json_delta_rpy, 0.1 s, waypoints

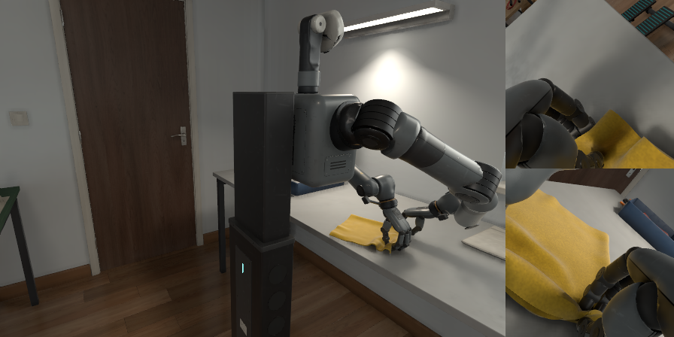R 522 -72 17, -5 18 -98, -21 96 19, 6, tips 18 41 120, 25 62 123, 6 65 123, -14 64 121. L 381 -100 17, -2 18 -98, -11 98 18, 8, tips 17 -38 121, 25 -61 123, 6 -65 123, -14 -64 121. Base. Camera -527 -700 561, 47 84 -26, 87 -49 0

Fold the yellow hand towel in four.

{"right": {"position": {"x": -0.6, "y": 3.5, "z": -3.0}, "rotation": {"roll": 0.5, "pitch": 0.3, "yaw": 0.0}, "grip": 0.00, "thumb": {"thumb_x": 3.1, "thumb_y": 18.5, "thumb_z": -8.7}, "index": {"index_x": -0.9, "index_y": -12.3, "index_z": -4.2}, "middle": {"middle_x": 0.0, "middle_y": -6.6, "middle_z": -1.9}, "ring": {"ring_x": 0.0, "ring_y": -2.0, "ring_z": 0.0}}, "left": {"position": {"x": 0.0, "y": 4.5, "z": -2.3}, "rotation": {"roll": 1.0, "pitch": 0.1, "yaw": 0.0}, "grip": 0.00, "thumb": {"thumb_x": 2.8, "thumb_y": -22.3, "thumb_z": -9.3}, "index": {"index_x": -1.0, "index_y": 13.1, "index_z": -4.2}, "middle": {"middle_x": 0.0, "middle_y": 7.3, "middle_z": -2.4}, "ring": {"ring_x": 0.0, "ring_y": 3.5, "ring_z": 0.0}}, "base": {"forward": 0.4, "left": 0.0, "turn_left": 0.0}}
